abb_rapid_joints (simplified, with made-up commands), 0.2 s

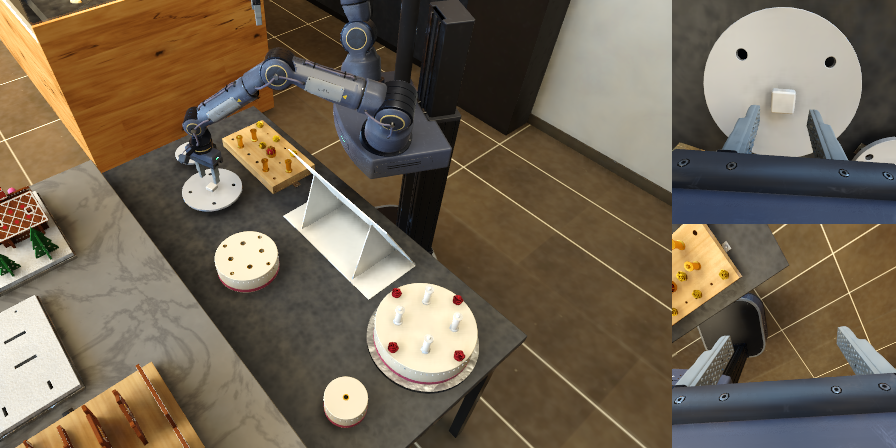R joints 23 5 1 93 -19 74 -18, 376 -424 392, 0 0 -100, 0 -100 0, 110. L joints -24 81 -28 50 10 56 58, 624 39 85, 0 0 -100, 72 -69 0, 50. Torso joints 587. Base. Camera 499 1327 1235, -15 -65 -75, -97 23 0
T_ROB_R: MoveAbsJ [23.4,5.1,1.0,93.4,-19.3,74.4,-18.3], v10, fine, tool0;
T_ROB_R: g_MoveTo 110.0;
T_ROB_L: MoveAbsJ [-23.6,81.5,-27.8,50.0,10.2,56.3,57.5], v10, fine, tool0;
T_ROB_L: g_MoveTo 49.6;
Set_torso [587.5];
Set_base [0.0,0.0,0.0];

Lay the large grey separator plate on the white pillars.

T_ROB_L: MoveAbsJ [-23.5,81.4,-27.8,50.3,10.2,56.0,57.4], v10, fine, tool0;
Set_base [-0.1,0.0,0.0];
